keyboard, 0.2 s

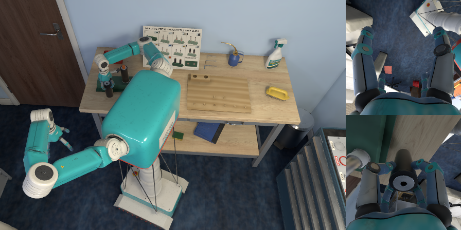R -389 1414 1196, 0 100 -1, -41 -1 -91, 43, tips 0 -28 123, 28 0 123, 0 29 123, -28 0 123. L -500 1161 624, -1 100 -1, 40 1 92, 126, tips 0 73 123, 73 0 123, 0 -73 123, -73 0 123. Base. Camera 1552, 2 83 56, 100 -3 0

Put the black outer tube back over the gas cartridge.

R> a1 r45 w4 x14
